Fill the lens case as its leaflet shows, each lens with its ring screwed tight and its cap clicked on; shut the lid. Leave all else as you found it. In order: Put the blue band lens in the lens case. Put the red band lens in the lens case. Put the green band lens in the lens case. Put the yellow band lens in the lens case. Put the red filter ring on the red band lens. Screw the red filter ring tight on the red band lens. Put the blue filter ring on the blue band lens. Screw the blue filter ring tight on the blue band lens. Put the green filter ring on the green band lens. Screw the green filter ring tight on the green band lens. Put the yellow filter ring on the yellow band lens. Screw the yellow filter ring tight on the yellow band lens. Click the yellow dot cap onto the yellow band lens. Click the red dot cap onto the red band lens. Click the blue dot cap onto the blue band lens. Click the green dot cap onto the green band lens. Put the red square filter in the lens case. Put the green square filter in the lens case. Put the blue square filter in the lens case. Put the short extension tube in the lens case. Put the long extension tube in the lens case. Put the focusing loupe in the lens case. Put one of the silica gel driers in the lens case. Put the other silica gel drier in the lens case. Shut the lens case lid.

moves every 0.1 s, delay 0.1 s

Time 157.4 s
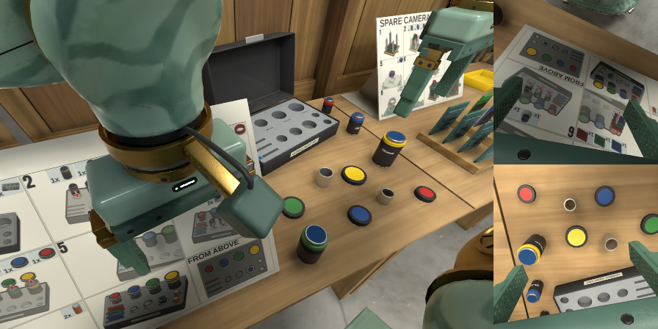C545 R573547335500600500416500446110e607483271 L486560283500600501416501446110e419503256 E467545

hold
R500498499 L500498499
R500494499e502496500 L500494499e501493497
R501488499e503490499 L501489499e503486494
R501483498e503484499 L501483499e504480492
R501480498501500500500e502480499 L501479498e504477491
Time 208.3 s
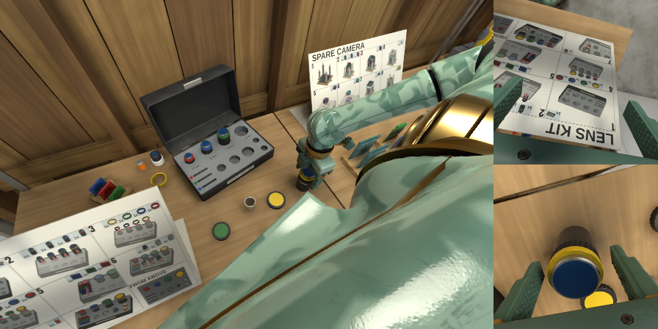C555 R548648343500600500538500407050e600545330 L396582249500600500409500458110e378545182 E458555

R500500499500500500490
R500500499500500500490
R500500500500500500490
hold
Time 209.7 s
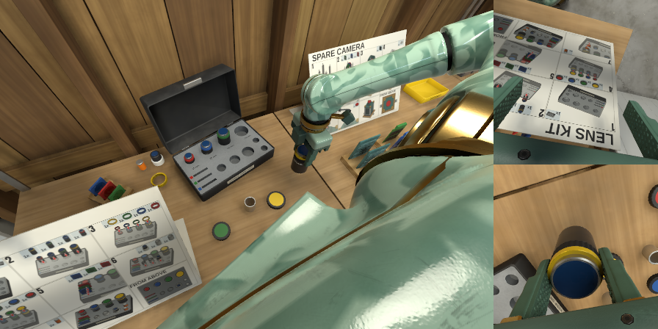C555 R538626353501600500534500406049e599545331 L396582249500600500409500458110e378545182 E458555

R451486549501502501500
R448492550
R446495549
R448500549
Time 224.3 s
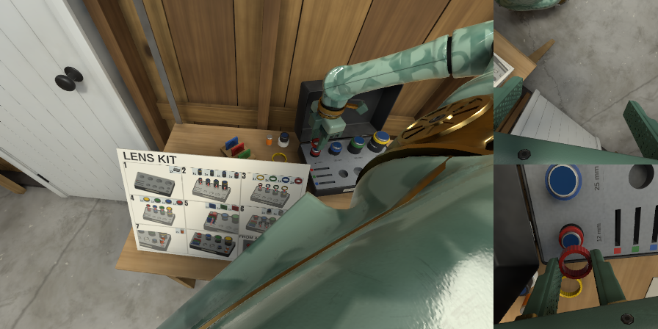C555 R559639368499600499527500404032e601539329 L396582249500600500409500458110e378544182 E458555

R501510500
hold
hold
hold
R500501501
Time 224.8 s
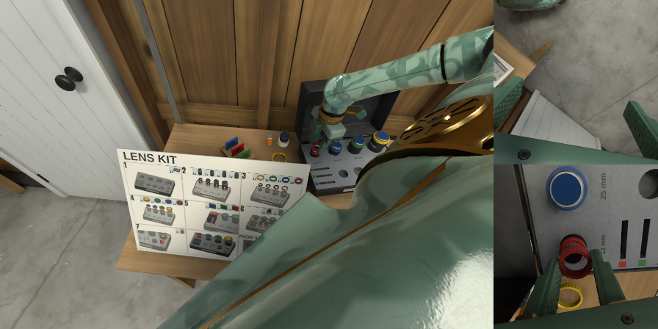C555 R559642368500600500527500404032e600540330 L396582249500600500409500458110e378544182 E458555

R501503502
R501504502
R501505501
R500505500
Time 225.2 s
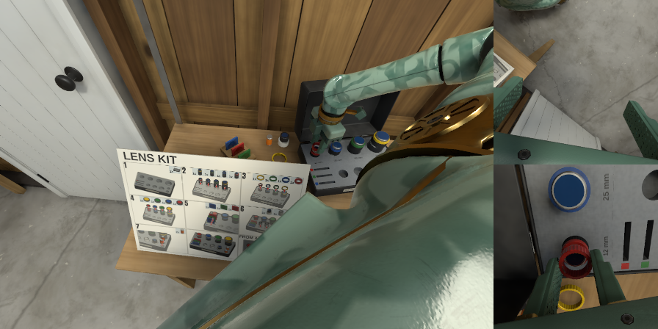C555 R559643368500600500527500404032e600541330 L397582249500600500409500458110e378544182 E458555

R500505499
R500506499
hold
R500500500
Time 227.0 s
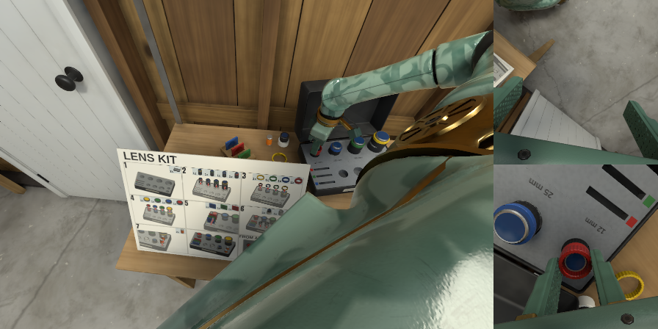C555 R559645369500600501426501433032e599543331 L397582249500600500409500458110e378545182 E458555

R500504499499561500500
R500504498500561500500
R500504498500560500500
R500504498500561501500
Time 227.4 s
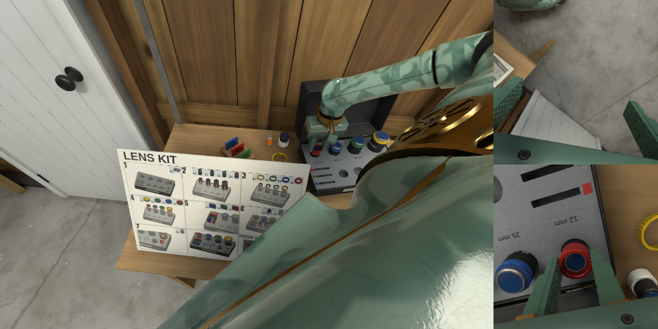C555 R559645369501600501401501514032e599543331 L397582249500600500409500458110e378545182 E458555

R500504498500561501500
R499504498500561501500
R499504498499561500500
R499504498499558501500
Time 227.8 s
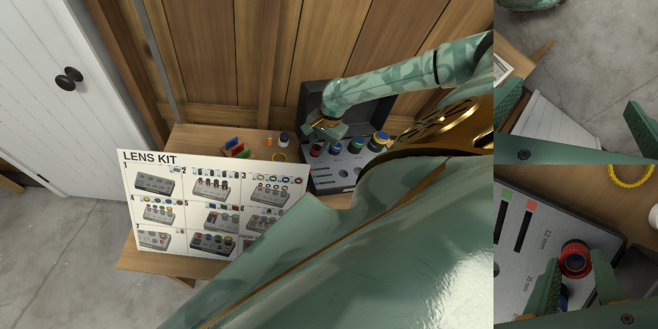C555 R560645369501600501447500585032e599543331 L397582249500600500409500458110e378544182 E458555

R499505498500545501500
R499504498500529500500
R499504499500515500500
hold
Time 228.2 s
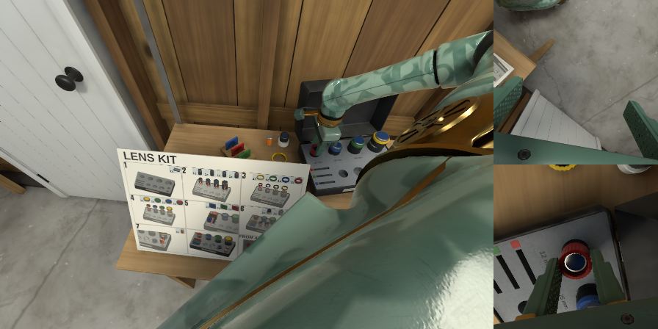C555 R559645369501600501501499600032e599543331 L397582249500600500409500458110e378545182 E458555

hold
R499503499499500501515
R499501499499500501510
hold
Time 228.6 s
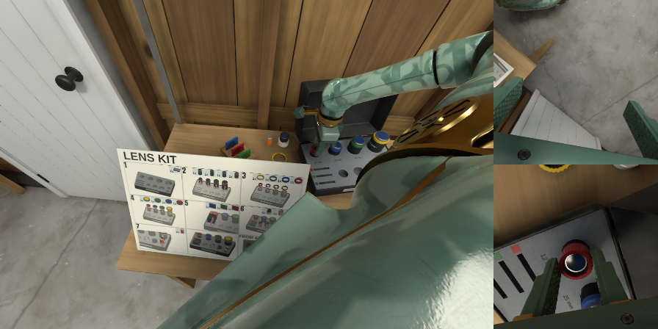C555 R559646368500600500503500600045e599543331 L397582249500600500409500458110e378544182 E458555

R500498499500498500500
R500498499500487500500
R500498501500473500500
R500499501500457500500
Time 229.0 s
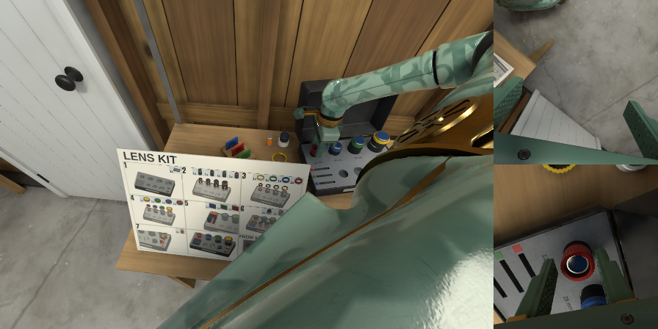C555 R559645368500600500490500600042e599543331 L397582249500600500409500458110e378544182 E458555

R500500500500446500500
R500500499500441500500
R500500499500440500500
R500500500500439500500
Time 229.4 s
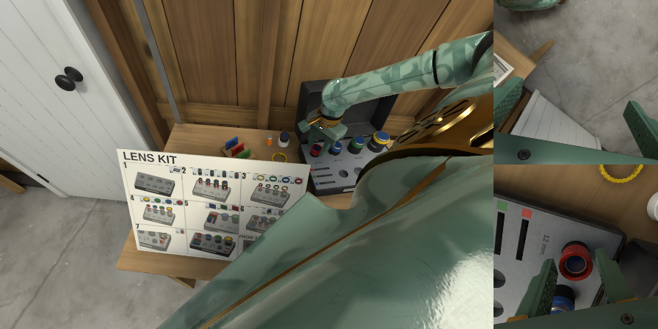C555 R559645368500600500424500565042e599543331 L397582249500600500409500458110e378544182 E458555

R500500500500439500500
R501499500500439500500
R501499500500440500500
R500500500500440500500
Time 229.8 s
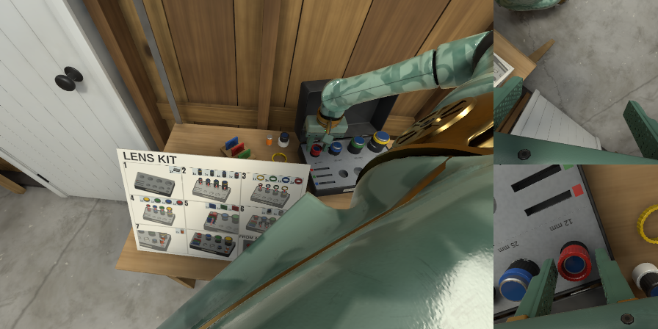C555 R559645368500600500402500482042e600543331 L397582249500600500409500458110e378544182 E458555

R500500500499440500500
R500500500499439500500
R500500500500439500500
R500500499500440500500
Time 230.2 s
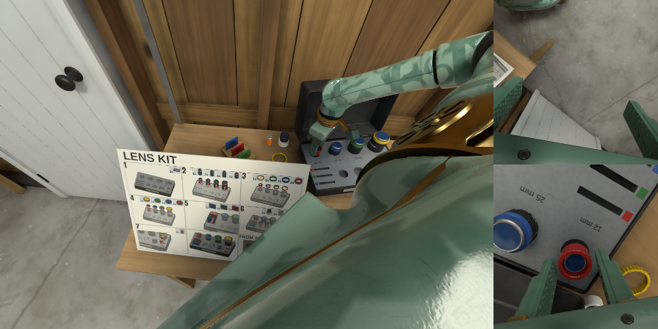C555 R559645368500600500450500413042e599543331 L397582249500600500409500458110e378544182 E458555

R500499499500442500500
R500499500500455500500
R500500500500472500460
R501500500500486500460
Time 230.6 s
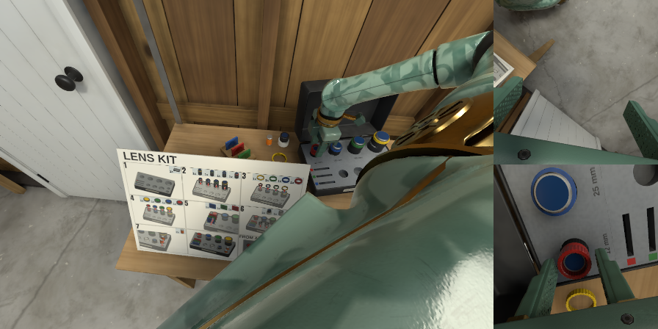C555 R559645368500600500520500402041e599543331 L397582249500600500409500458110e378544182 E458555

R501500500500495500467
hold
R500500500500503500500
R500501500500514500500
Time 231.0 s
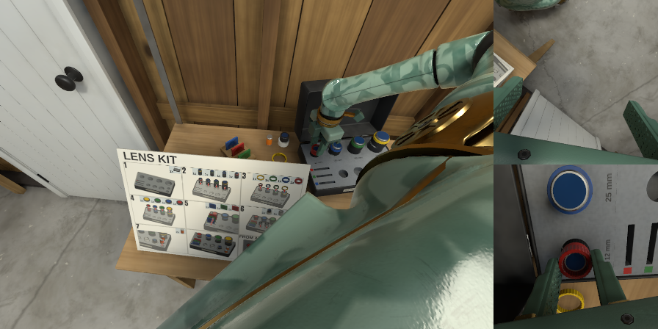C555 R559645368500600500528500404033e599543331 L397582249500600500409500458110e378544182 E458555

R500502499500527500500
R500503499500543500500
R500503499500554500500
R500503499500560500500
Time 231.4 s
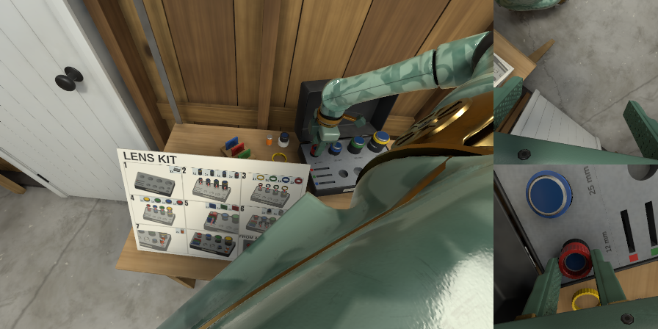C555 R559645369500600500482500402033e600543331 L397582249500600500409500458110e378544182 E458555

R500503499500561500500
R500504499500561500500
R500504499500561500500
R500504498500561501500
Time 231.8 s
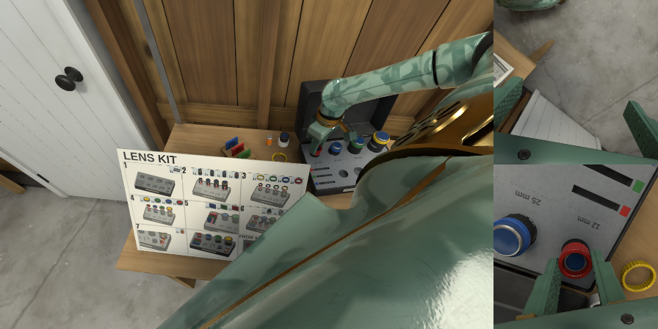C555 R559645369501600500413501450033e599543331 L397582249500600500409500458110e378545182 E458555

R500504498500561501500
R499504498499561501500
R499504498499561500500
R499504498499561500500
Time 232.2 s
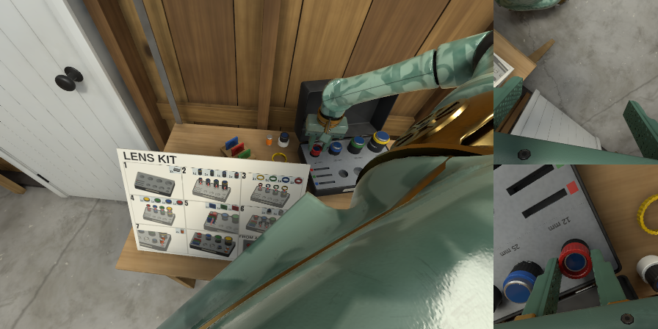C555 R559645369500600500406500535033e599543331 L397582249500600500409500458110e378545182 E458555

R499504499500561500500
R499504499500561500500
R499504499500559501500
R499504499500546501500
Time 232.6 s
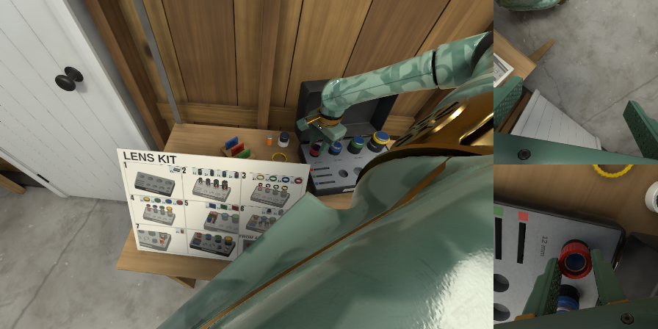C555 R559645369501600500466500594033e599543331 L397582249500600500409500458110e378545182 E458555

R499504499500529500500
R499504499500514500500
hold
hold
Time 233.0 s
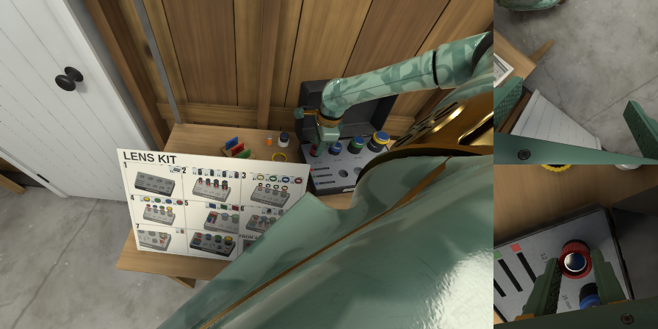C555 R560645369501600500502500600033e600543331 L397582249500600500409500458110e378545182 E458555

R499503500500501501514
R499501500500501501509
hold
R500499499500498500500
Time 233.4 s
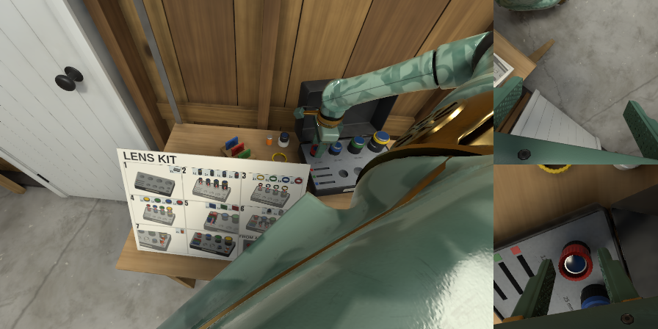C555 R559646368500600500503500600042e600543331 L397582249500600500409500458110e378544182 E458555

R500498499500487500500
R500498500500473500500
R500499500500457500500
R500500500500446500500
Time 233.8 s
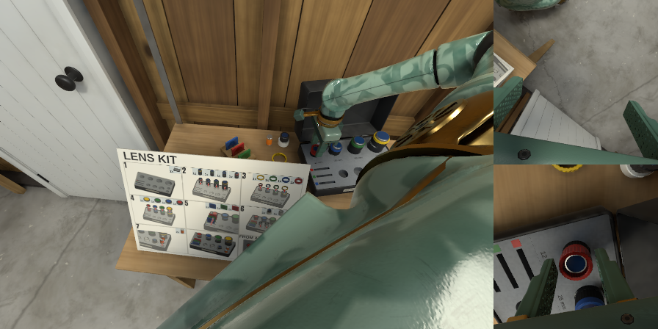C555 R559645368500600500477500597042e600543331 L397582249500600500409500458110e378544182 E458555

R500500500500440500500
R500500500500439500500
R500500499500440500500
R500500499500440500500
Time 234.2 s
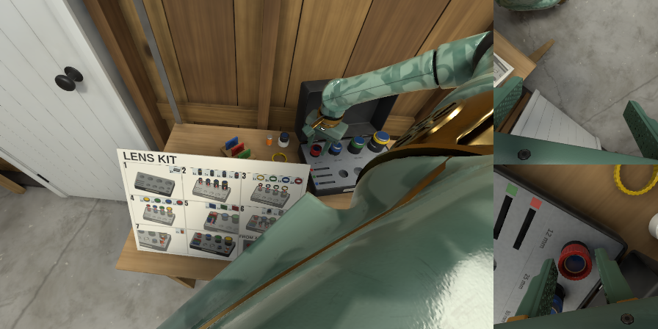C555 R559645368500600500411500546042e600543331 L397582249500600500409500458110e378544182 E458555

R500499500500440500500
R500499500500439500500
R501500500500439500500
R501500500500439500500
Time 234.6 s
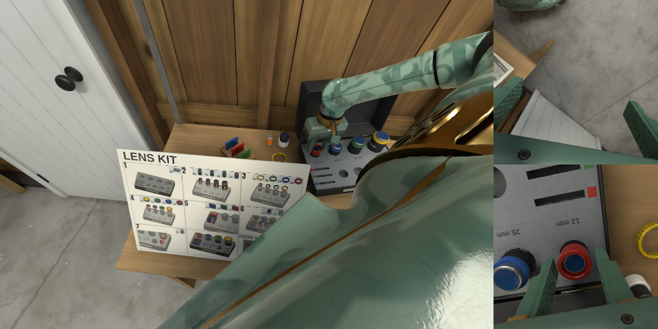C555 R559645368500600500408500462042e600543331 L397582249500600500409500458110e378544182 E458555

R500500500500440500500
R500499500500440500500
R500500499500440500500
R500500500500442500500
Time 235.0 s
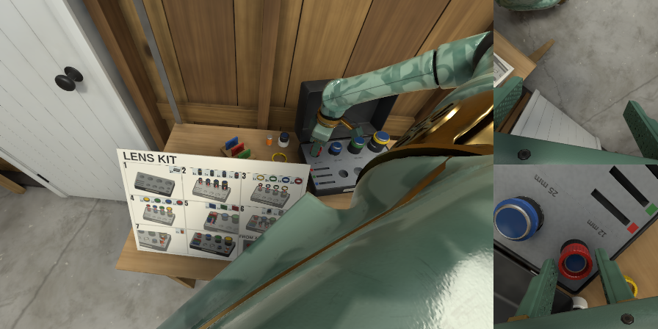C555 R559645368500600500470500405042e600543331 L397582249500600500409500458110e378544182 E458555

R500500500500455500500
R500499500500471500460
R500499499500486500460
R500500499500495500460
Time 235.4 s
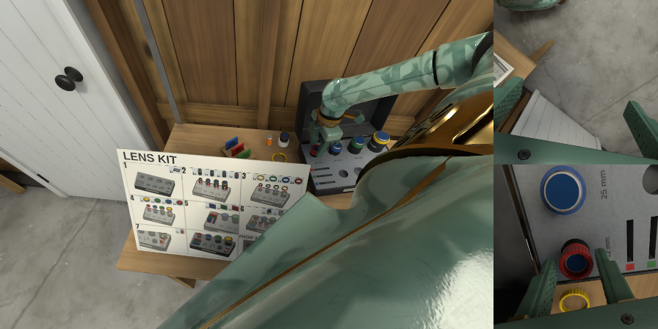C555 R559645368500600500526500403032e600543331 L397582249500600500409500458110e378544182 E458555

hold
R500500500500503500500
R500501500500514500500
R500502500500528500500
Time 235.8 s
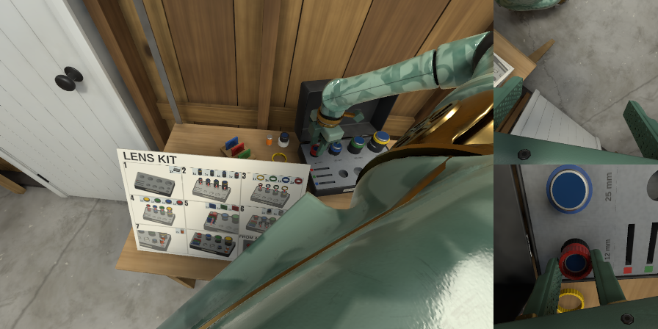C555 R559645368500600500525500403032e600543331 L397582249500600500409500458110e378544182 E458555

R501503500500543500500
R501503500500554500500
R500503500500560500500
R500503499500561500500
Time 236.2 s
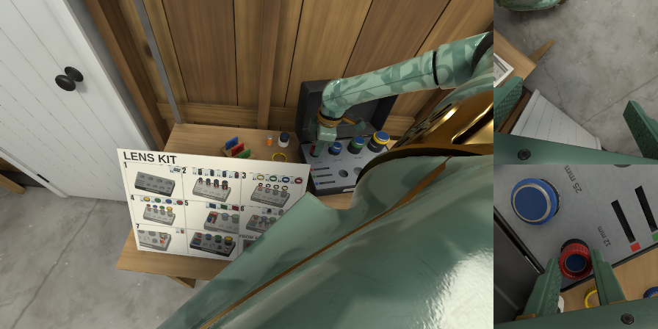C555 R559645369500600500462500408032e600543331 L397582249500600500409500458110e378545182 E458555

R500503499500561500500
R500503499499561500500
R500503499499561500500
R500504499500561500500
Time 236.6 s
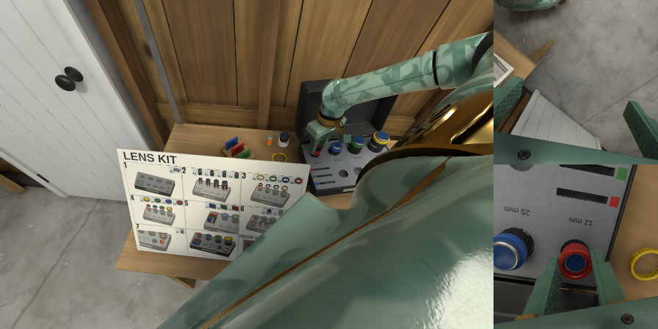C555 R559645369500600500404500470032e600543331 L397582249500600500409500458110e378544182 E458555

R500504499500561500500
R500504499500561500500
R500504499500561500500
R500504499500561501500
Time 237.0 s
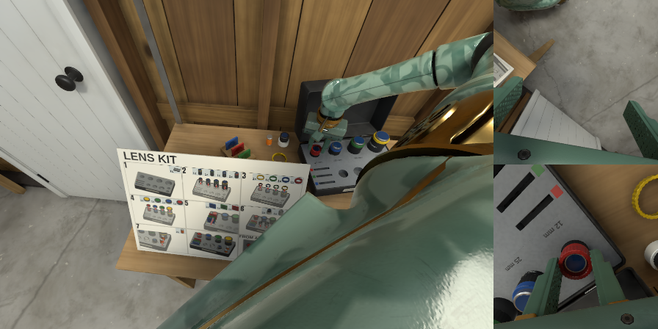C555 R559645369501600500416500554032e600544331 L397582249500600500409500458110e378545182 E458555

R500504499500562501500
R499504499500559500500
R499504500500545500500
R499504500500529500500
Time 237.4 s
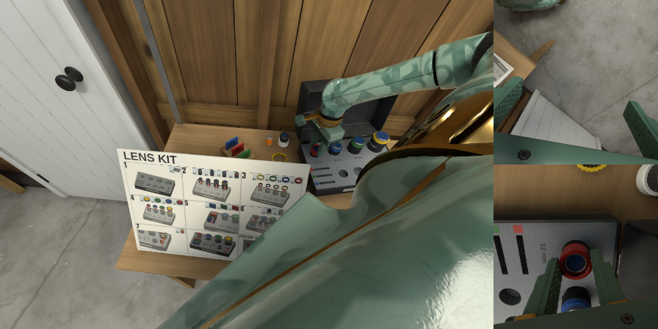C555 R559645369501600500484500599032e599544331 L397582249500600500409500458110e378545182 E458555

R499504500500515501500
hold
hold
R499502500500500500514
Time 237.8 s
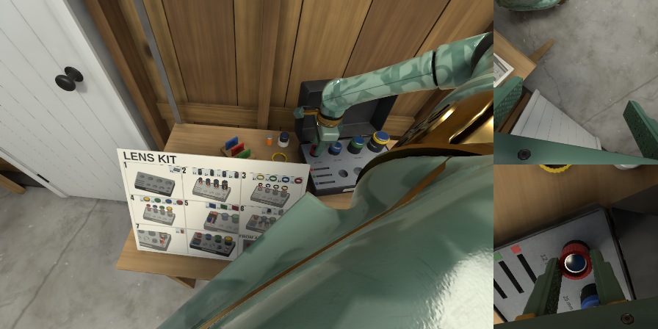C555 R559645369500600500502500600032e599544331 L397582249500600500409500458110e378545182 E458555

R499501500500500500510
hold
R500499499500498501500
R500498499500487501500
